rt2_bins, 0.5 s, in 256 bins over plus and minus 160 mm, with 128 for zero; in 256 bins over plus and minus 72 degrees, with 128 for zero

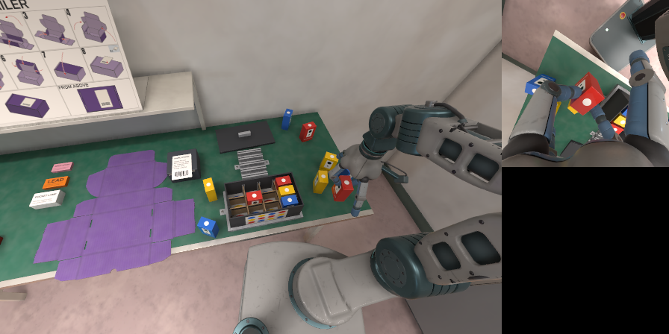R 369 -98 175, 1 -1 -100, -9 100 -1, 27, tips 0 -22 157, 103 0 153, 0 24 157, -103 0 153. Base. Head 6 56. Camera 10 171 743, 56 6 -83, 11 -99 0

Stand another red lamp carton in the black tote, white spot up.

0 101 223 152 128 128 70 235 128 128 128 124 128 130 128 128 128 132 128 130 128 128 128 128 128
